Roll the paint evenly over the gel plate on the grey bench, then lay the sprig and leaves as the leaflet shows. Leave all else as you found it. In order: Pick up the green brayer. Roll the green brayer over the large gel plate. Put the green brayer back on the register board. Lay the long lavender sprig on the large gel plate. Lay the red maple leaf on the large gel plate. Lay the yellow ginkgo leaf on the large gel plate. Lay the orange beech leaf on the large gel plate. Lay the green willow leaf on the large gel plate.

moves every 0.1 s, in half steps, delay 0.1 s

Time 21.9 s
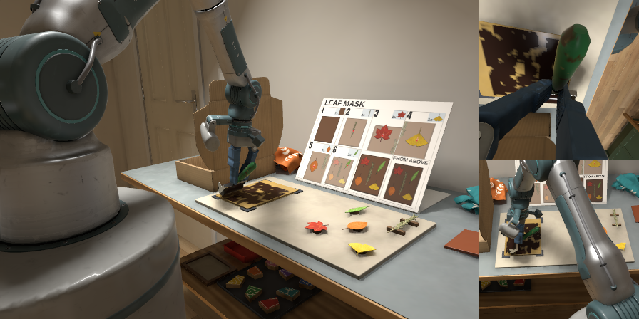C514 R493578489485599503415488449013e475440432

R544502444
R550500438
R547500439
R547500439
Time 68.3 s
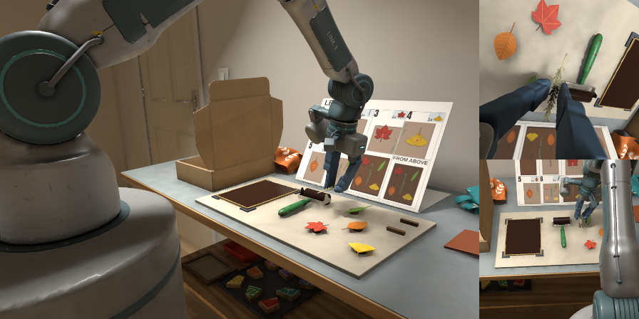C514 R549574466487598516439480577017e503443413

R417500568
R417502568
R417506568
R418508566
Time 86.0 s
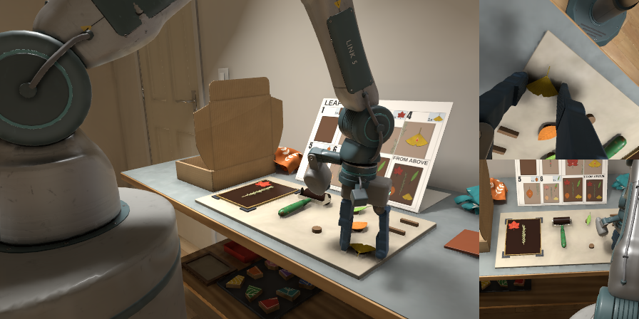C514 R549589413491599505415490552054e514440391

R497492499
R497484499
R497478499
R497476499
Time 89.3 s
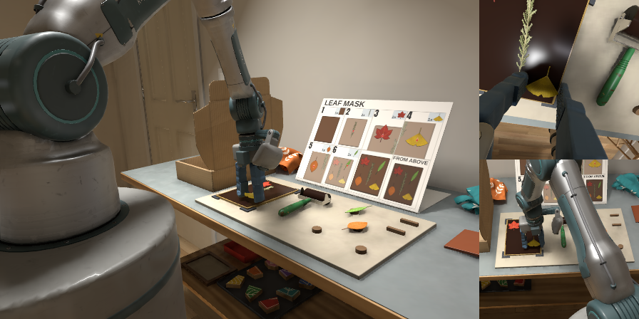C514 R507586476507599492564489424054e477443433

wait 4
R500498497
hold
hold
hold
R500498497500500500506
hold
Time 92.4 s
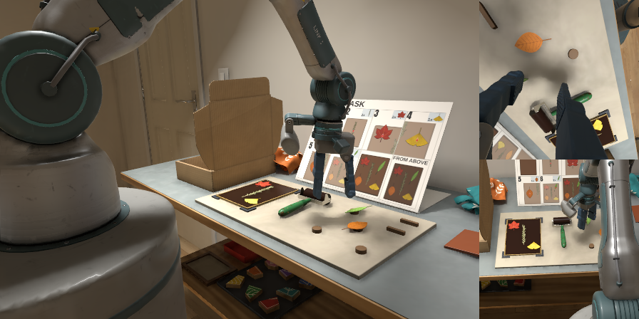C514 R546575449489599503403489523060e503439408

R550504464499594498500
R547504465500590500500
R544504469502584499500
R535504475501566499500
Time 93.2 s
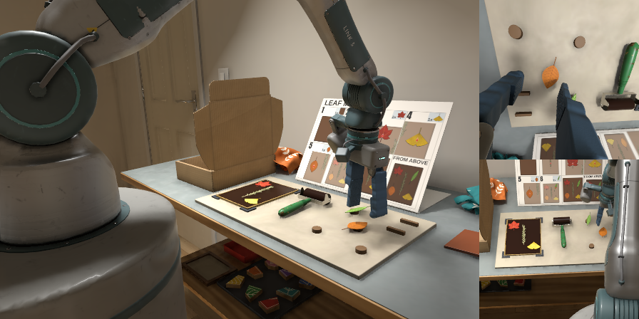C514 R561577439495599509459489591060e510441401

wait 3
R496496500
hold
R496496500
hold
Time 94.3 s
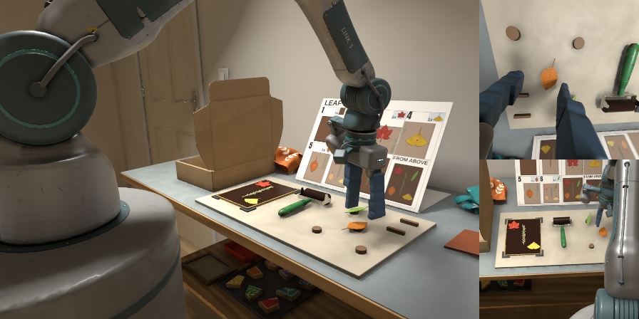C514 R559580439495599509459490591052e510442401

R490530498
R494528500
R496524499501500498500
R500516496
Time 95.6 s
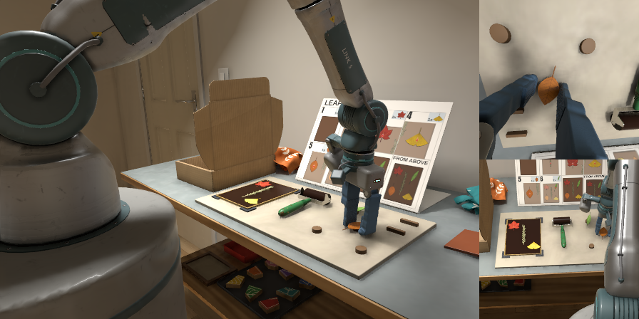C514 R559588438496599510459490591035e513447403

R497492501
R497484501
R496478499
R496478499
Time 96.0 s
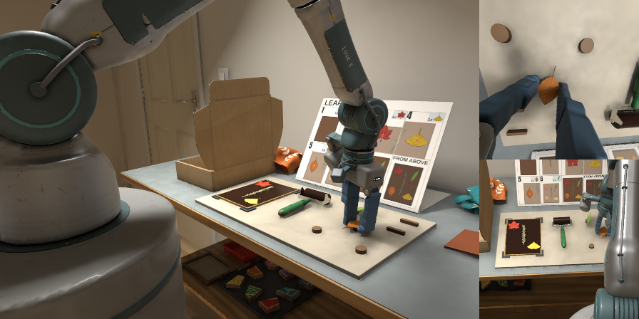C514 R559586438496599510459490591035e512445402

R498482499
hold
hold
hold
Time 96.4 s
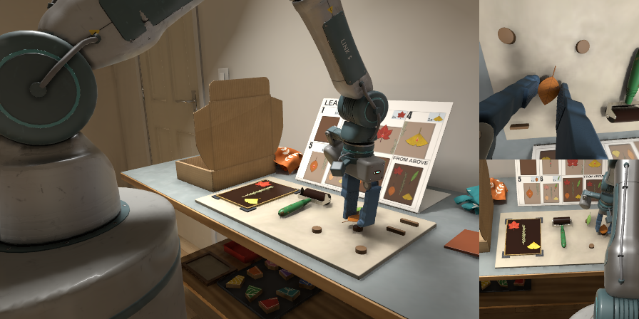C514 R559584438496599510459490591035e511444402

R492478503500494500500
R483460511500482500500
R466462525500456500500
R450476541500432500500
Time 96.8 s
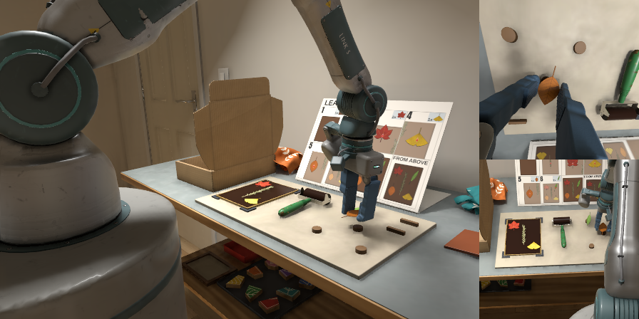C514 R557579440495599509450490586035e508440402

R441484551500418500500
R438486553500412500500
R437486552500410500500
R436486553500412500500
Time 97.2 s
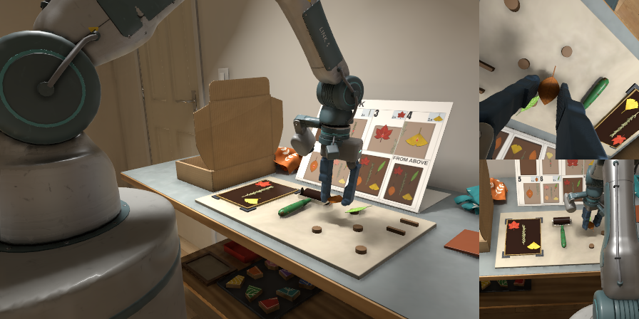C514 R544576451491599504409490540035e501438410

R437488553500412500500
R438492554500412500500
R438494554500410502500
R438496554500410502500
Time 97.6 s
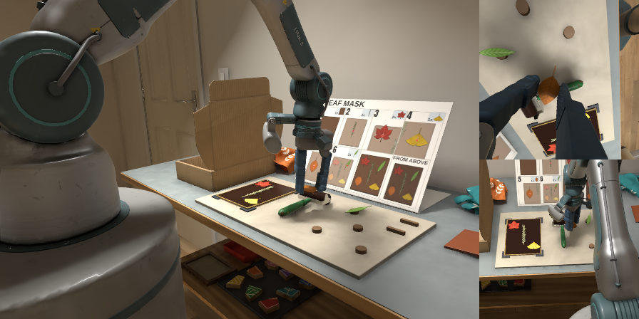C514 R531574463490599497404490474035e493438419

R439498552500412500500
R441498553500412500500
R440500553500412500500
R440504553500412500500
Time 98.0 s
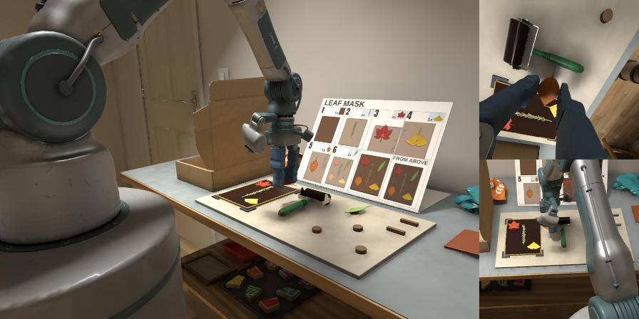C514 R518574474494599491442489419035e484440427

R440506554500412500500
R440508553500412500500
R441508554502412500500
R442508555502412500500
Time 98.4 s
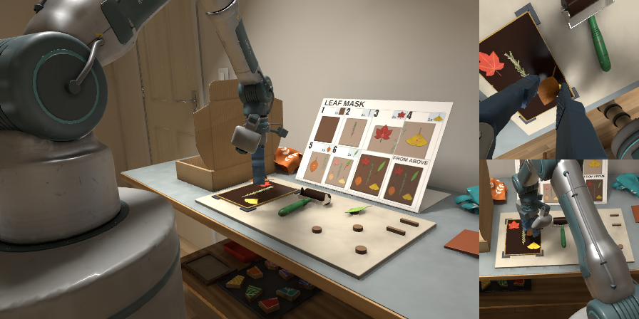C514 R505576486501599489506489401035e474443435

R445512549500418500500
R453518543500428500500
R471528527502456501500
R489536507502482501500
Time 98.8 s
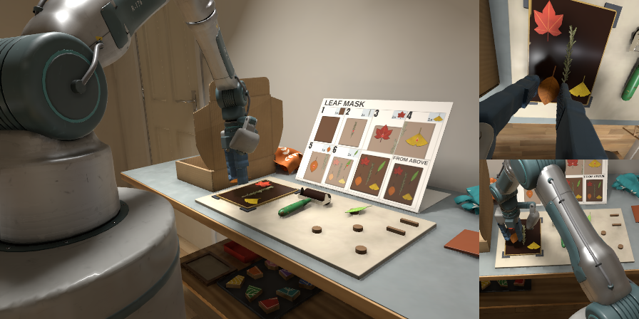C514 R494580497506599491559489420035e468448441

R500532500
R501524498
R500510497
hold
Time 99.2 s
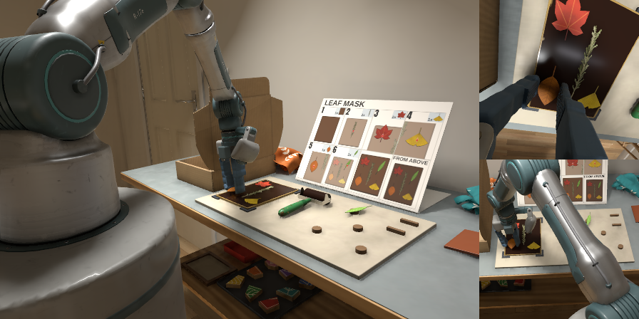C514 R494587498506599491562489423035e468451443

hold
hold
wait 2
R502498497
hold
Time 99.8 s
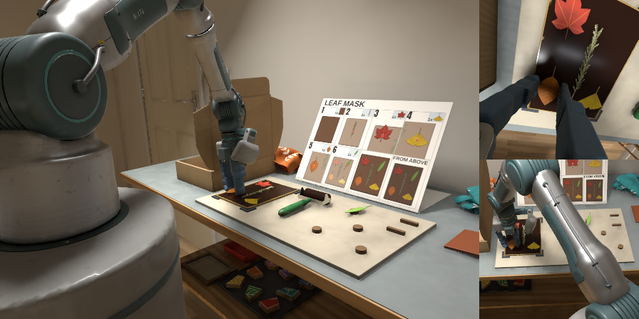C514 R494587498506599491562489422035e468451443

R502498497
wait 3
R500498497500500500506
hold
hold
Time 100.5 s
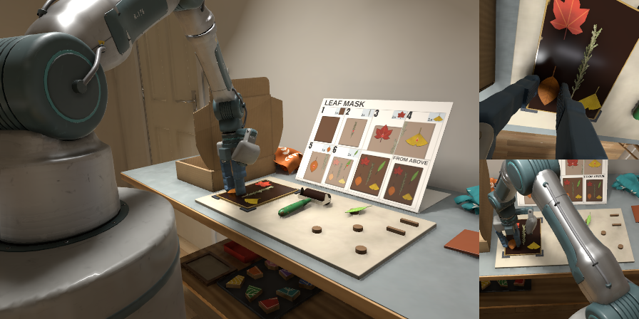C514 R494587497506599491562489422035e468451443

R501496498
hold
hold
hold
R504474495500504500500
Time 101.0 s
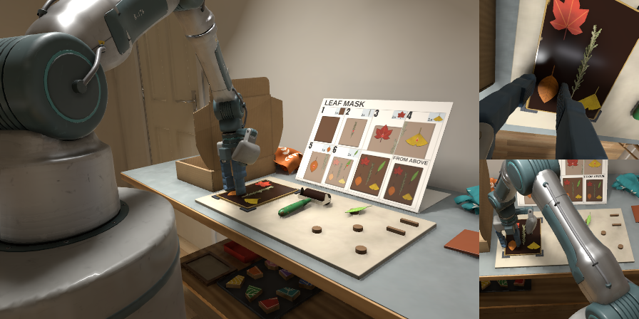C514 R494587497506599491562489422041e468451443

R511454488500512500500
R535452478499542502500
R558464466495572504500
R573476463495590506500
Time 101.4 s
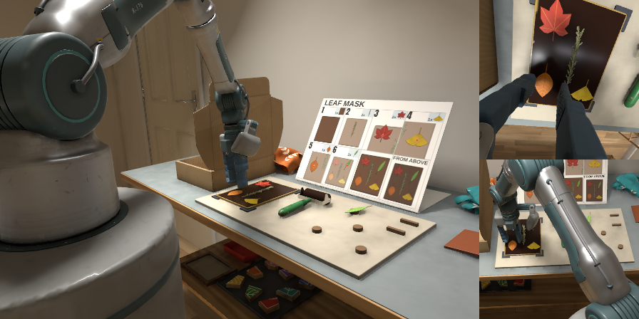C514 R499579494504599489543489411041e473447438

R574482461496596507500
R574484461497596508500
R574484462498596506500
R573488461500596506500
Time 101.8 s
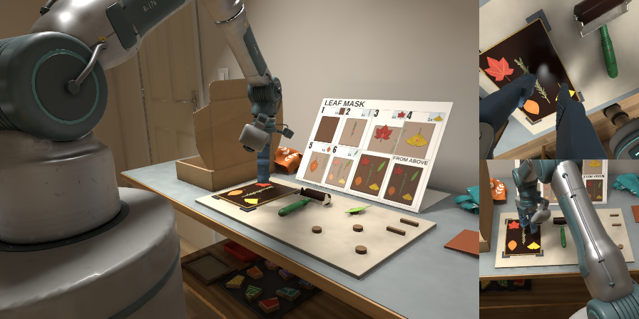C514 R516576487490599489474486404041e486448432

R574490464502596508500
R573492465503596508500
R574494466503596506500
R575496468504596505500
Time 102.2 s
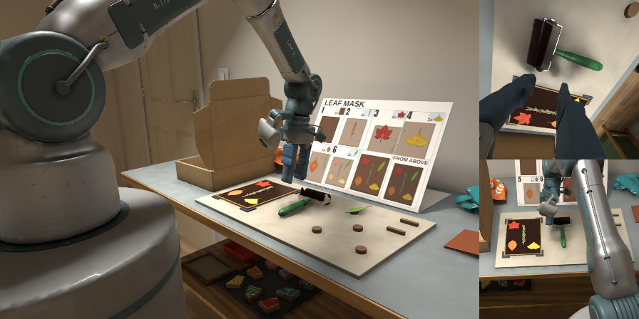C514 R532574479480598501417484447041e498448423

R575496468507596505500
R578498466507596503500
R578500466506596502500
R579502467506596501500
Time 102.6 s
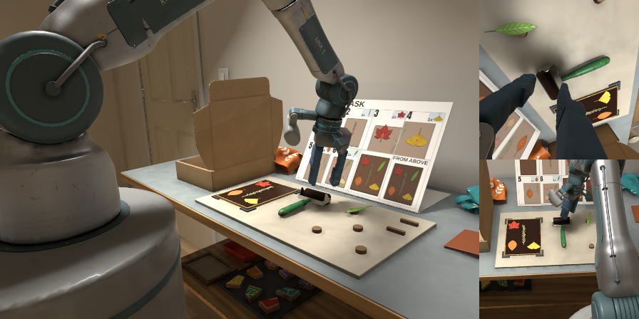C514 R549574472484597519403481516041e506447413

R580502468508594499500
R577502468508592497500
R570502467507586496500
R555502473504568495500
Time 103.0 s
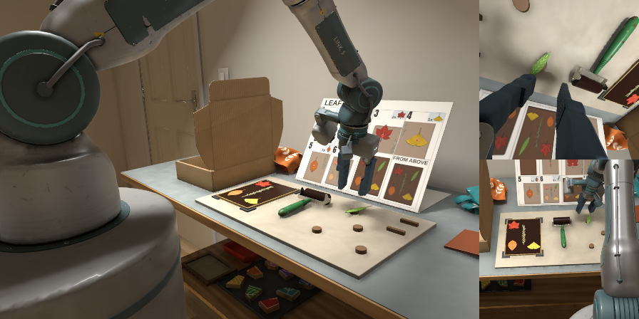C514 R567576465501596529437478574041e510446407

R536502482502548496500
R517500494501524496500
hold
hold
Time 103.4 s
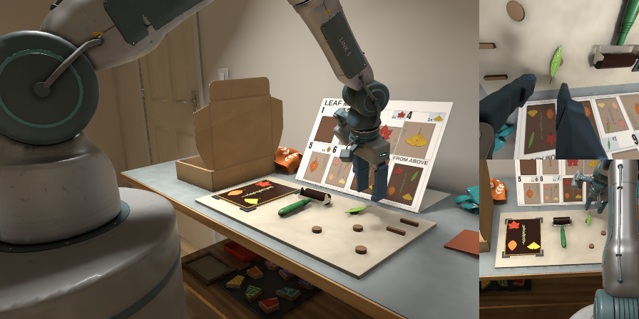C514 R574576462512595529461478589041e511446406

R496496499
hold
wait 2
R494496501
hold
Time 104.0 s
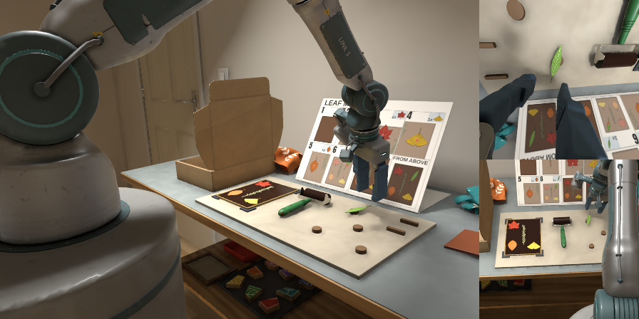C514 R574576462512595529461478589041e510446406

hold
hold
R490514498500500500484
R484530496500502500500
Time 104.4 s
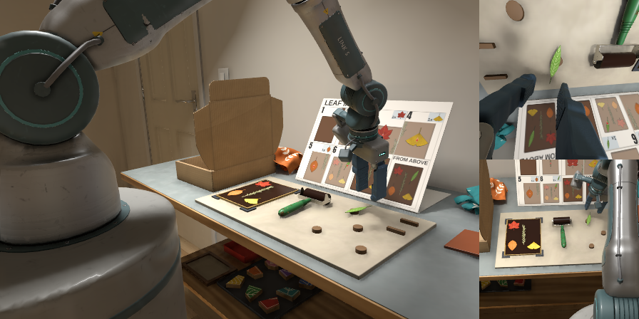C514 R574576462512595529461478589041e510446406

R484536496
R488532497
R492528498
R496524499
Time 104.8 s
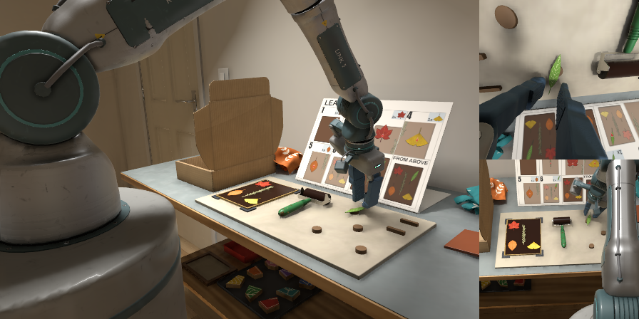C514 R571585461512595528461478590025e512450408

R501516496
R502510492
R499502494
hold
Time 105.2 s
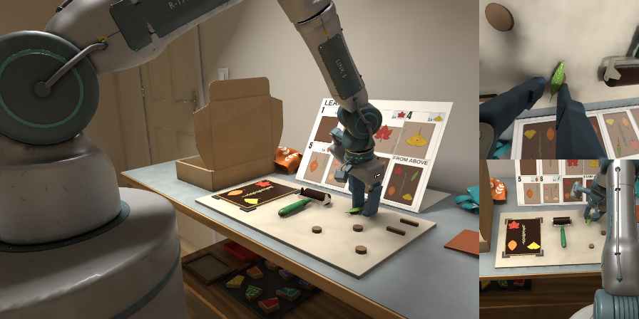C514 R571588461512595529461478590025e513452408

R497500495
hold
R497500495500500500489
hold
hold
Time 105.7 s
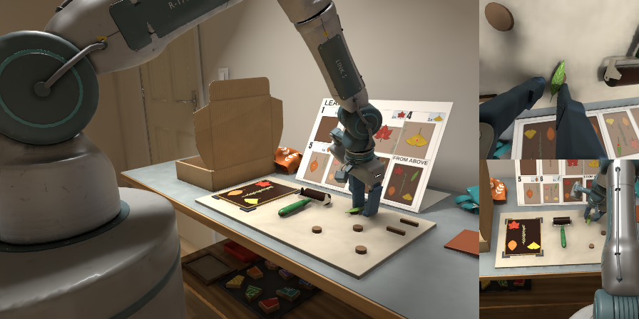C514 R571588461513595529462478590025e513452408

hold
R497500495498500500497
hold
hold
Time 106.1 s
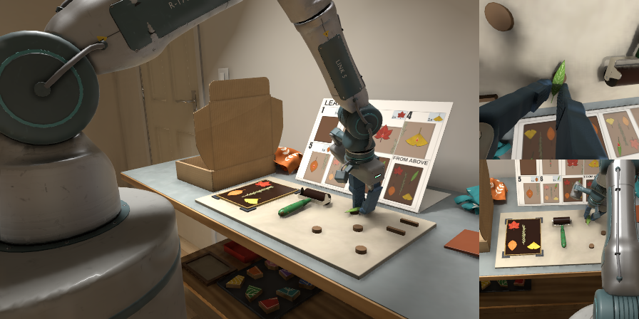C514 R572588461513595528462478590014e513452408

R497492495500498500496
R497482495500498500509
R497476497
R496476499
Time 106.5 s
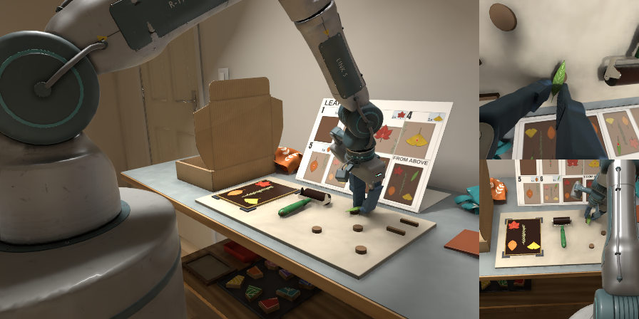C514 R572586460512595529461478589014e513450407

hold
hold
hold
R498496500
